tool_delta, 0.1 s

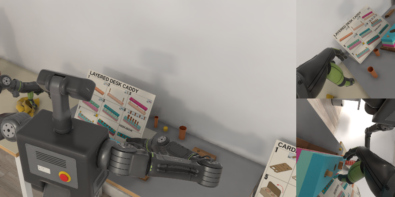R -44 1197 1335, -36 53 77, -92 -5 -40, 56, tips 15 12 125, 24 82 126, 7 83 126, -10 41 59, -22 40 53. L -479 1118 1577, 32 94 16, -78 35 -52, 70, tips 15 -5 124, 24 -89 125, 6 -90 125, -10 -40 66, -21 -39 59. Base. Camera 1300, 3 57 82, 100 -4 0

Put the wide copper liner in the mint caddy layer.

R486496492502501503513t500493499i500507499m500506500r501498504l501499504 L500500500500500500501t500501500i500500500m500500500r500499500l500500500 B500500500
